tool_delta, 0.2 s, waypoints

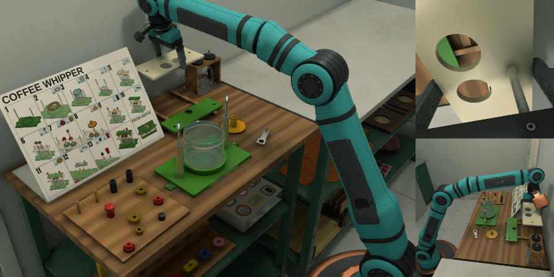R -120 668 1403, 17 97 17, -73 1 68, 104. Base. Camera 847, 0 58 82, 100 0 0

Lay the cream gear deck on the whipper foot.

R492454455500500500490
